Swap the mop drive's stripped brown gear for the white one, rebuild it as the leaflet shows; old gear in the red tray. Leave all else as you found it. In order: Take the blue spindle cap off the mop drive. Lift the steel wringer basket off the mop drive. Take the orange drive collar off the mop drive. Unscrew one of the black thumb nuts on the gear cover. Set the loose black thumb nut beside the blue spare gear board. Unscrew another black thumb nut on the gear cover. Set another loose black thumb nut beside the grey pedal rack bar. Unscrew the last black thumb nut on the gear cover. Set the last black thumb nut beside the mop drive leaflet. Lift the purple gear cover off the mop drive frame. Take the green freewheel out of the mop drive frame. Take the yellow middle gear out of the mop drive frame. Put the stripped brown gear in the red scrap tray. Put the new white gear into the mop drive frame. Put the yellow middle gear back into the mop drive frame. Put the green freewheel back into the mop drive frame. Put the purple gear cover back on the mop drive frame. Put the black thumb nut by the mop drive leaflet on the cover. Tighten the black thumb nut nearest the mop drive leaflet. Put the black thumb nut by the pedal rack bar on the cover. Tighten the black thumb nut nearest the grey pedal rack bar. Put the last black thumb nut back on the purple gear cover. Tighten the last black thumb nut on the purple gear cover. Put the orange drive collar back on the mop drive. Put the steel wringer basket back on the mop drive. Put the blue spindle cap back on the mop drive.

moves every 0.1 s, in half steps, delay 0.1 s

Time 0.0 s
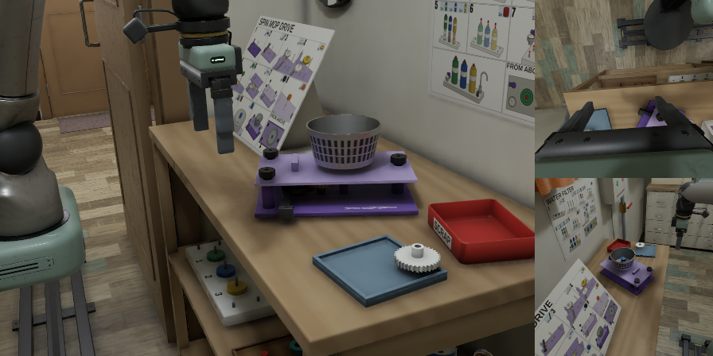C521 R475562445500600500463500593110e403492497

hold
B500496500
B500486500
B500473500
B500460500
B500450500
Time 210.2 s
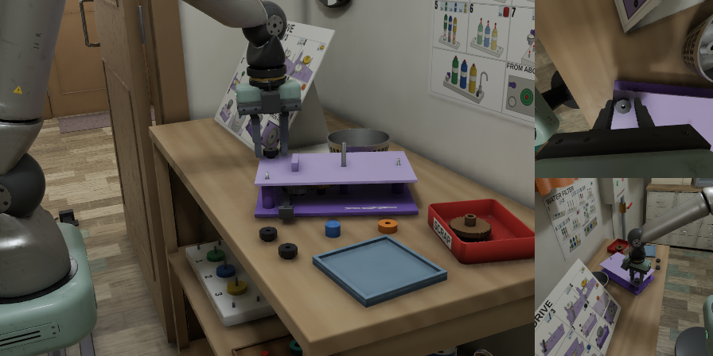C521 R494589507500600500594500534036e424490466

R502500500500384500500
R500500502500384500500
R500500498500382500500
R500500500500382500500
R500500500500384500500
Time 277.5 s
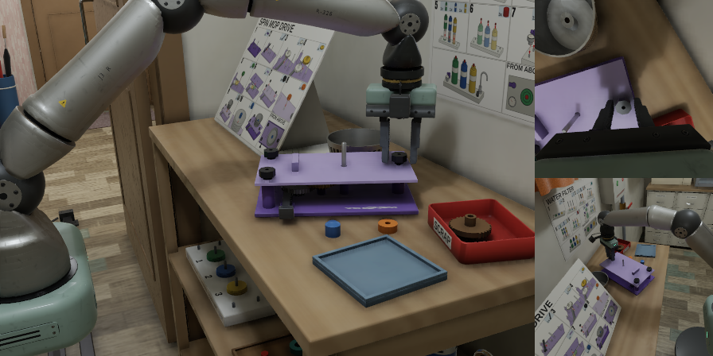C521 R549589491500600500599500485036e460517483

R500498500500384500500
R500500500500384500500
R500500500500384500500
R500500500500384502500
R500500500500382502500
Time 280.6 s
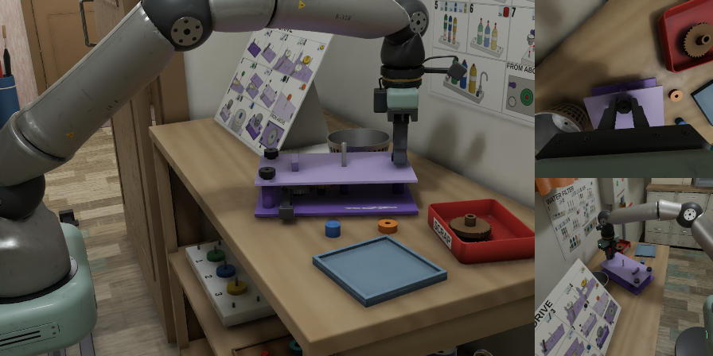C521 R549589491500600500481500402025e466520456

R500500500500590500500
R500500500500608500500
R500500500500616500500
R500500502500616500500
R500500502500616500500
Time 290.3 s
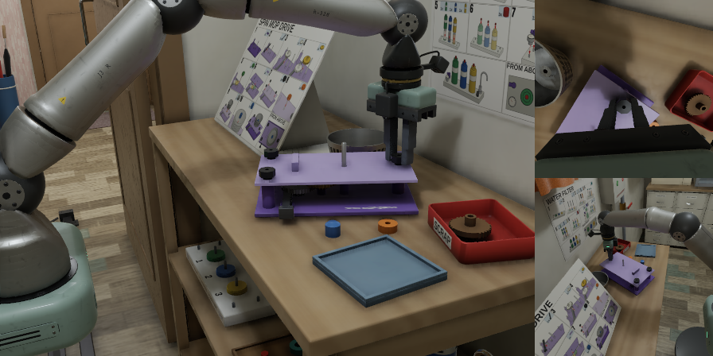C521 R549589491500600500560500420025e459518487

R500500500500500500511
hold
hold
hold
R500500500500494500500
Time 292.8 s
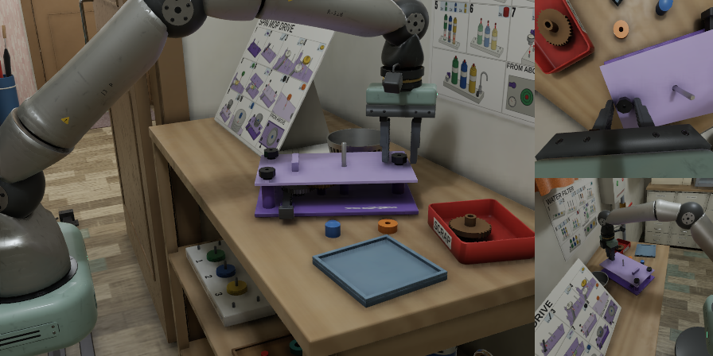C521 R549589491500600500401500516036e463517466

R500500500500384500500e509508472
R500500500500384500500
R500500500500382500500
R500502500500386500500
R500500500500400500500
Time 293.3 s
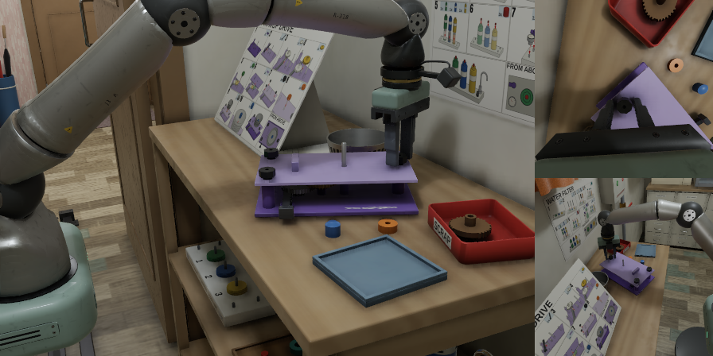C521 R549589491500600500442500419036e465519459

R500500500500422500500
R500500500500456500500
R500500500500486500500
R500500500
hold
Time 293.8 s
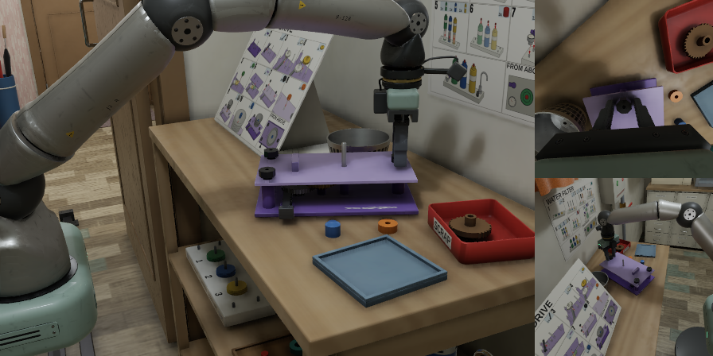C521 R549589491500600500486500401036e466520456

R500500500500500500464
R500500500
hold
hold
R500500500500506500500
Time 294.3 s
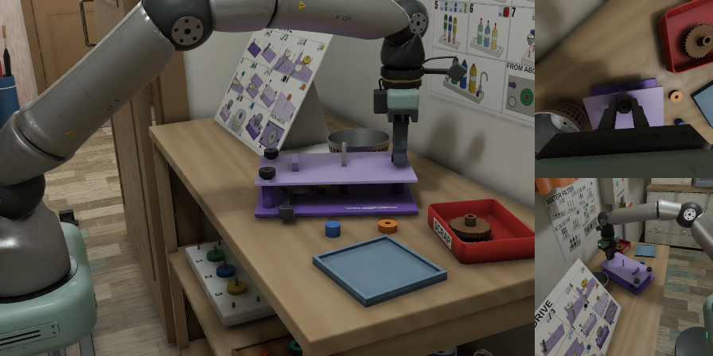C521 R549589491500600500486500401025e466520456

R500500500500532500500
R500500500500564500500
R500500500500592500500
R500500500500608500500
R500500500500614500500
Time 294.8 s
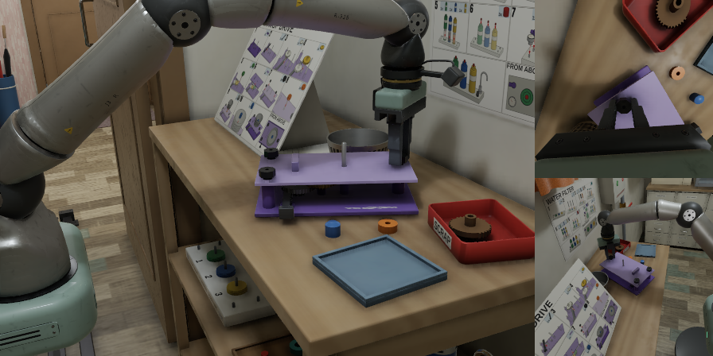C521 R549589491499600500428499430025e465519460

R500500500500616500500
R500500500500618498500
R500500500500618498500
R500500500500616500500
R502500500500616500500
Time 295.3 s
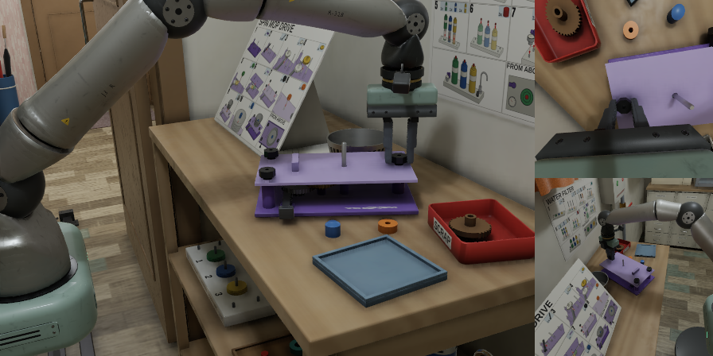C521 R549589491500600500406500534025e463517466

R502500500500616500500
R502500500500618500500
R502500500500618500500
R502500500500616500500
R502500500500616500500
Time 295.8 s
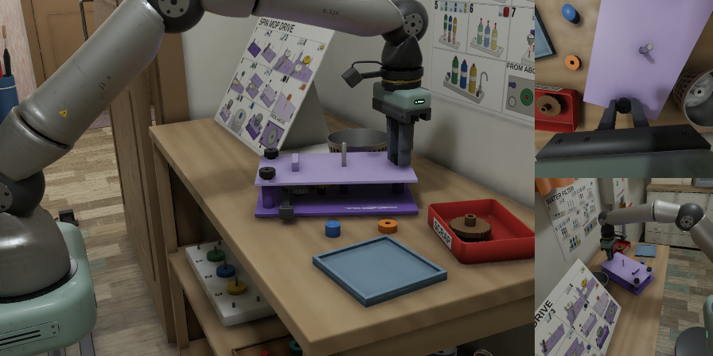C521 R549589491500600500478500598025e462516471

R502500500500616500500
R502500500500618500500
R502500500500618500500
R502500500500616500500
R502500500500616500500
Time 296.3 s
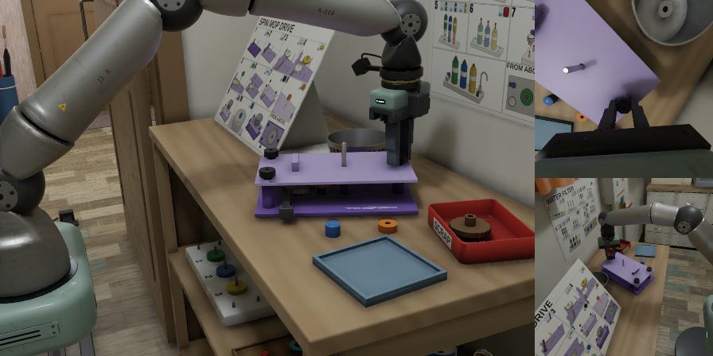C521 R549589491500600500578500562025e461516478

R502500500500616500500
R502500500500618500500e499506516
R502500498500618500500
R502500498500614500500
R500500500500598500500
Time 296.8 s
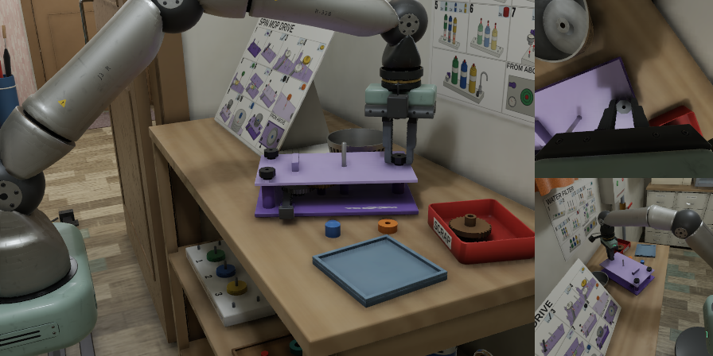C521 R549589491500600500585500448025e460517485

R500500500500578500500
R500500500500546500500
hold
hold
R500500498500500500511
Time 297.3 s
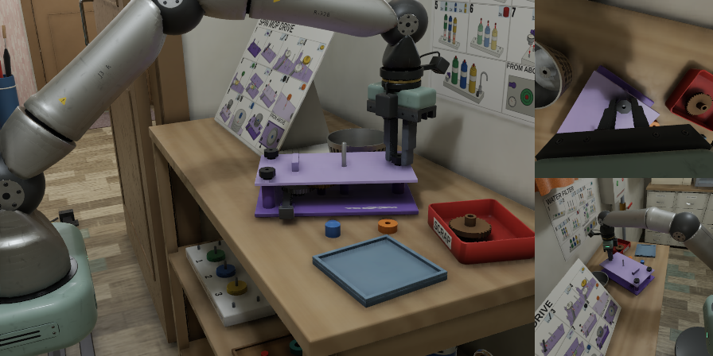C521 R549589491500600500560500420025e460518487

hold
hold
hold
R500500500500496500500
R500500500500476500500
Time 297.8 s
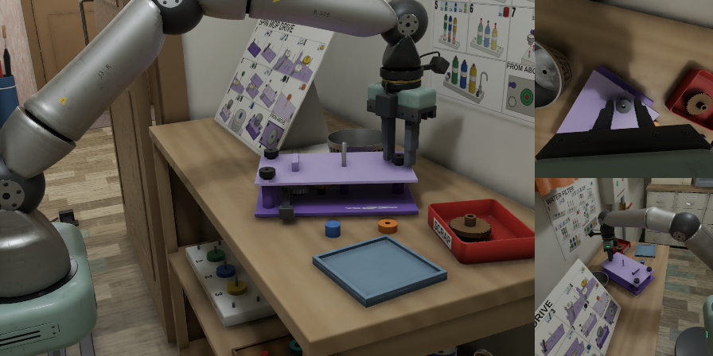C521 R549589491500600500561500420036e460518487

R500500500500450500500
R500500502500422500500
R500500502500400500500
R500500500500390500500
R500500500500388500500
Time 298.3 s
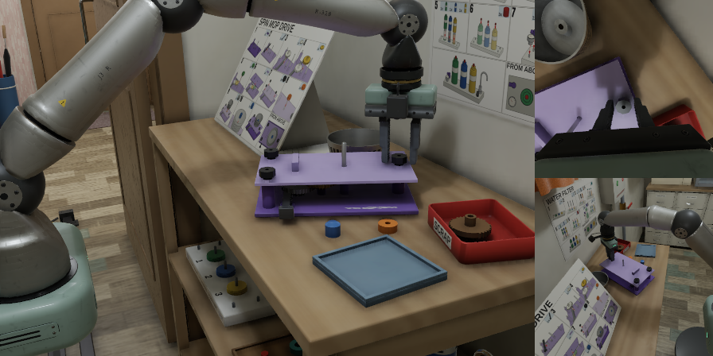C521 R549589491500600500599499486036e460517483

R500500500500388500500
R500500500500388500500
R500500500500388502500
R500500500500388500500
R500500498500388500500
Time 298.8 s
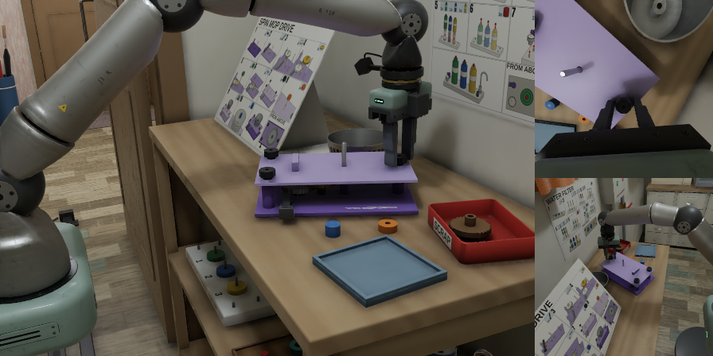C521 R549589491500600500560500580036e461516476

R500500500500388500500
R502502500500388500500
R500500500500388500500
R500500500500388500500
R500500500500388500500
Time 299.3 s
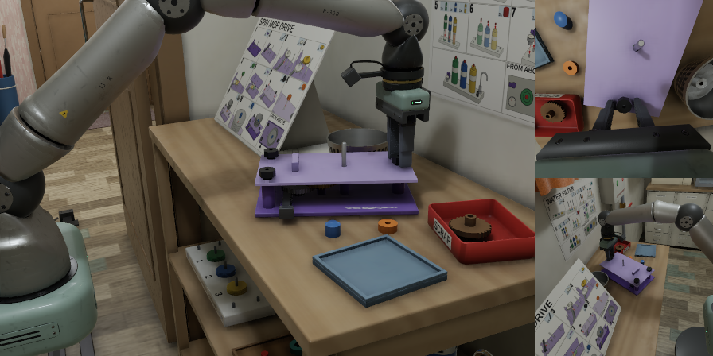C521 R549589491500600500458500591036e462516470

R500500500500390500500
R500500500500390500500
R500500500500388500500
R500500500500388500500
R498500500500388500500
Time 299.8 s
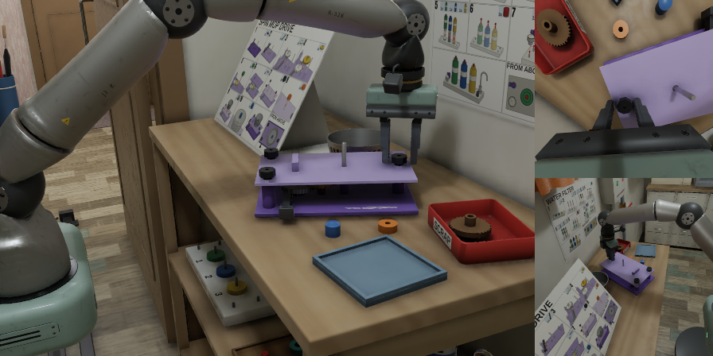C521 R549589491500600500402500517036e464517466

R500500500500392500500
R500500500500412500500
R500500500500438500500
R500500500500466500500
hold
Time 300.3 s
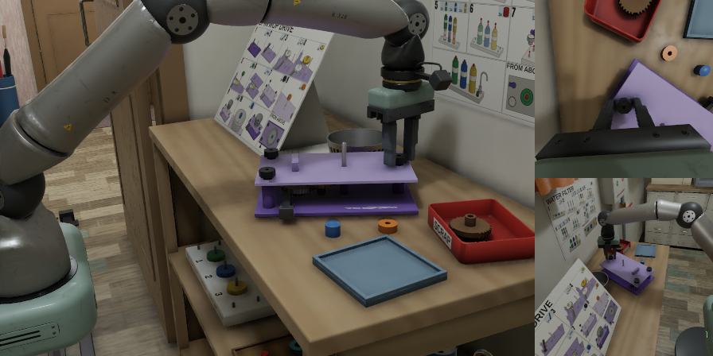C521 R549589491500600500419500441036e465518461

hold
hold
R500500500500500500464
hold
hold
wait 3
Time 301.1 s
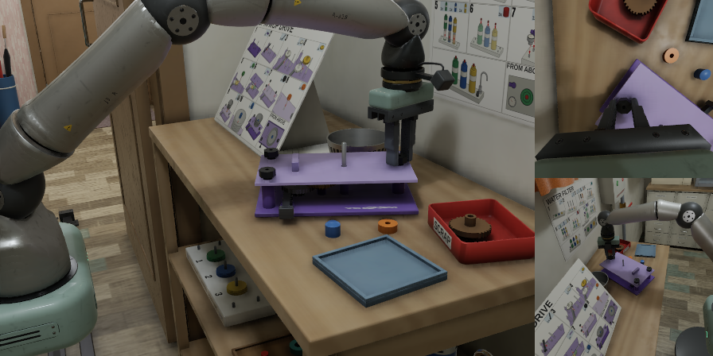C521 R549589491499600500421499439025e465518461

R500500500500514498500
R500500500500536498500
R500500500500564500500
R500500500500592500500
R500500500500608500500
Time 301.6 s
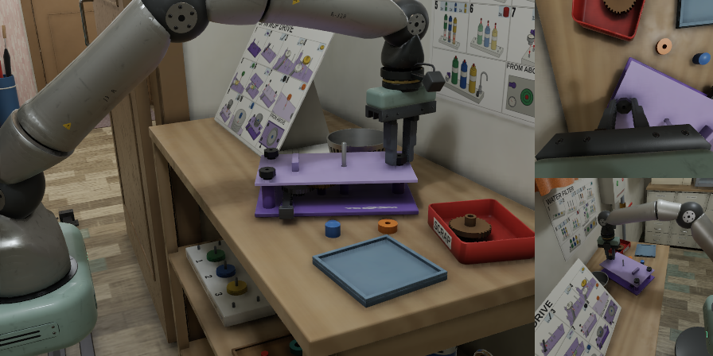C521 R549589491500600500404500472025e464517464

R500500500500612500500
R500500500500614500500
R502500500500614500500e495498515
R502500500500614500500
R502500500500612500500
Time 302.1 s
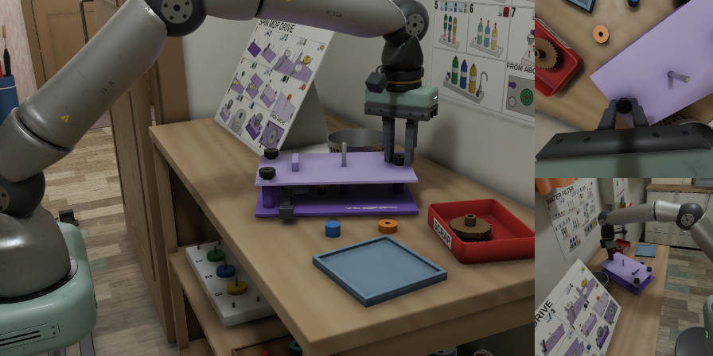C521 R549590491500600500423499563025e463517468

R502500500500612500500
R502500500500614500500
R502500500500614500500
R502500500500612500500
R502500500498614500500
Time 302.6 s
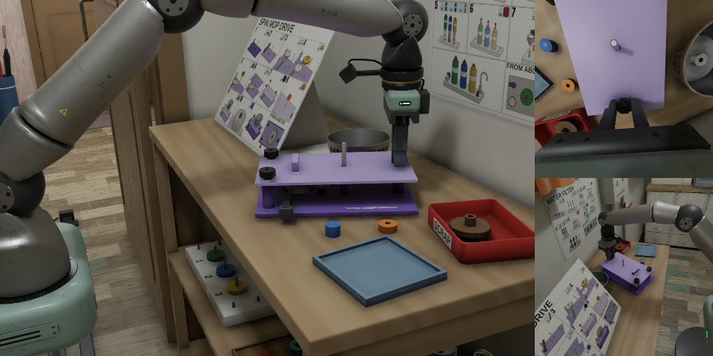C521 R549590491500600501519500598025e461516474

R502500500498614500500
R502500500500600500500
R502500498500578500500
R502500498500550500500
R502500498498524500500
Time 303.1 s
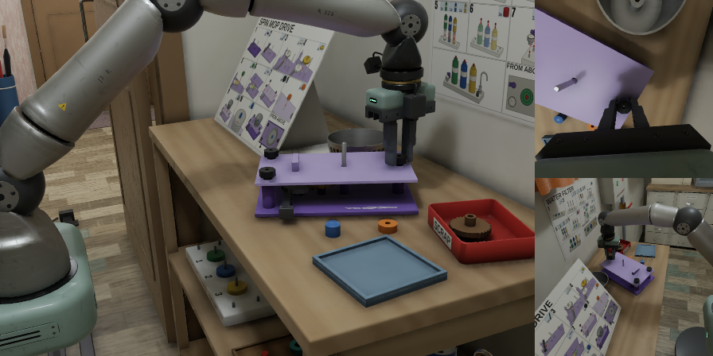C521 R549590491500600500591500542025e461516480

hold
hold
R502500498500522500500
R502500498500538500500
R502500500500528500500
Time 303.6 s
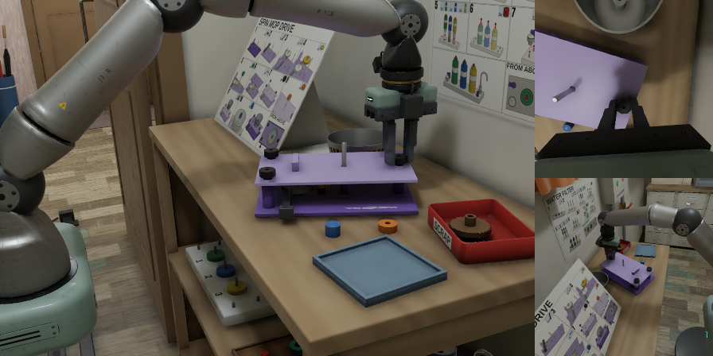C521 R549590491500600500596500527025e461517481

hold
hold
R502500500500504500513
hold
hold
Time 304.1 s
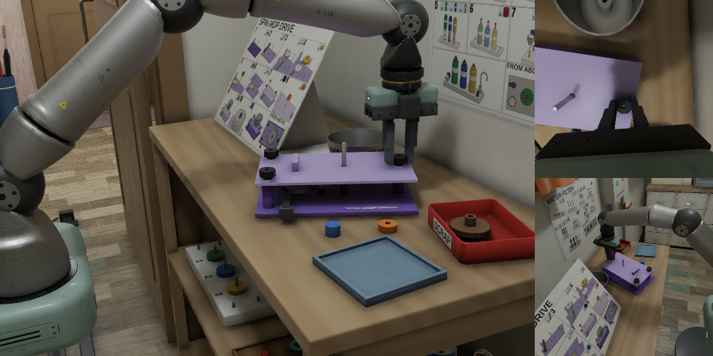C521 R549590491500600500599500517027e461517481

R498500500
R498496500
R500478500
R500460498500496500500
R496456491500480498500
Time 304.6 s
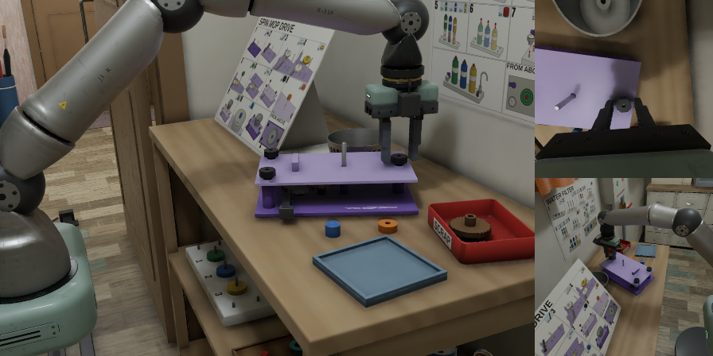C521 R549586491500600500599500516038e460516481

R495466483500460500508
R491480471500436500500
R489492463500416500500
R486500460500406500500
R486508460500404500500
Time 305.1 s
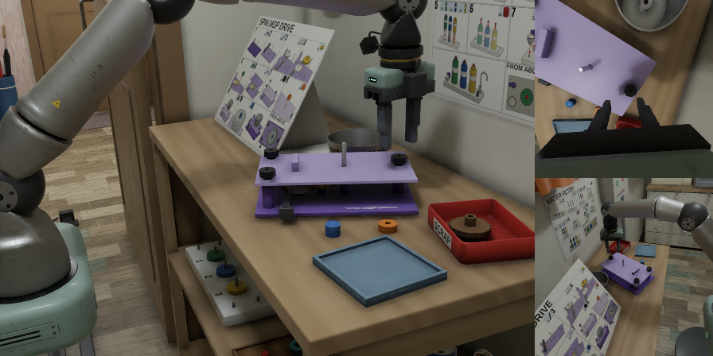C521 R547580485500600500581500559046e458512476

R486508460500404500500
R486508460500404500500
R486510460498404500500
R486508460498406500500
R486508460500404500500
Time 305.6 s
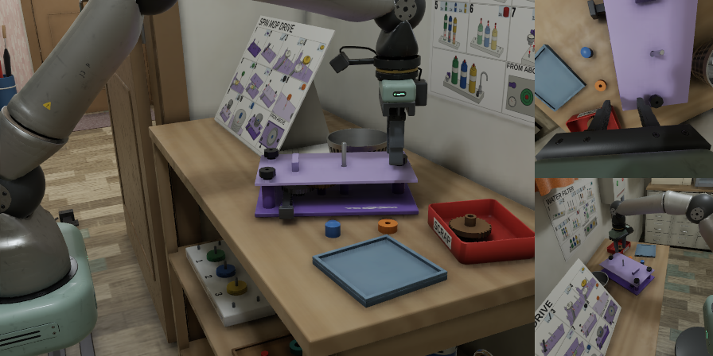C521 R544582474500600500502500600046e455508466

R486510460500404500500
R486516460500408500500
R487528464500412502500
R490548469500428500500
R492564479500448500500
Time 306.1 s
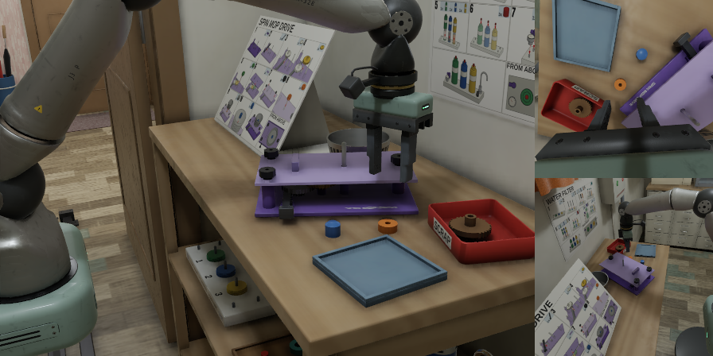C521 R540586463500600500424500565046e452506457

R496560489500472500500
R499546494500490500500
R498524500
R500508502
hold
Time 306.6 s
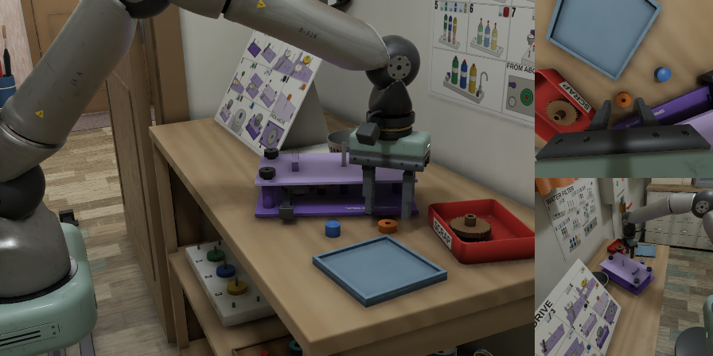C521 R539600460500600501410500544046e455508453

hold
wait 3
R500514500
R500528500
R500528500e509508492
R500518500
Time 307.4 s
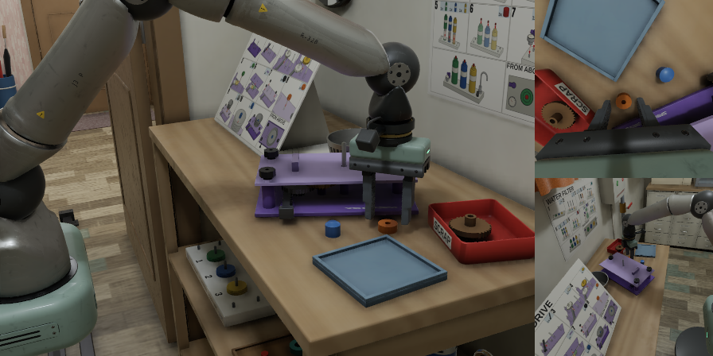C521 R539604460500600500410500544046e456510453

R500510498
hold
hold
R500500500500500500460
R500500500500500500460
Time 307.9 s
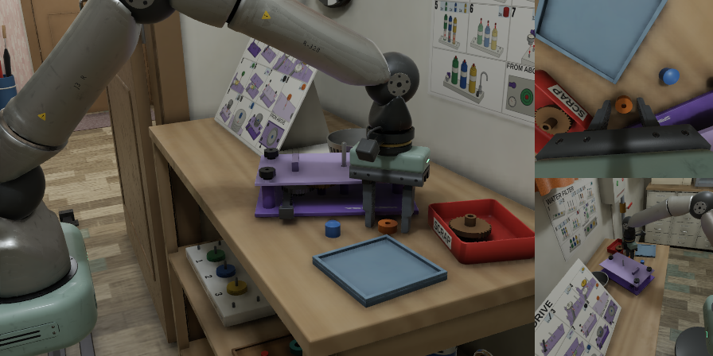C521 R539605460500600501410500544037e457510452

R500500500500500500463
hold
R500488500
R500470502
R498446509
